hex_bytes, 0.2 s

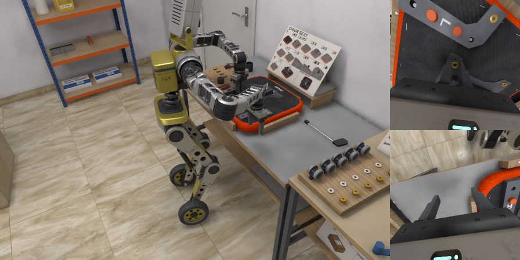R 234 1004 1262, 1 100 0, -47 0 88, 75. L 195 1014 1644, 0 100 0, 73 0 68, 17. Base. Camera 1127, -4 62 78, 100 7 0

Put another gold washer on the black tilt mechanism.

80080080080080080051E7FE7FD89C800800800FFF800800800
